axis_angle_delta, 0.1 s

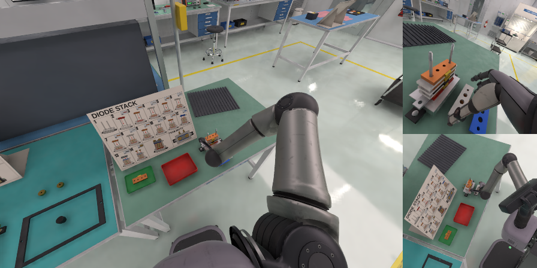R 465 -227 49, 46 9 -88, 20 -98 1, 61, tips 13 -11 103, 13 89 104, 6 37 61, -9 34 54. Base. Head -18 52. Camera 123 -25 672, 58 -19 -79, -31 -95 0

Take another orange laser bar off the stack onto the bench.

position: 0.7 0.1 4.6; gripper: 6.1; thumb: 0.0 -0.1 0.0; index: 0.0 0.0 0.0; middle: 0.0 0.0 0.1; ring: 0.0 0.0 0.1
base: 0.0 0.0 0.0
head: 0.0 -0.2
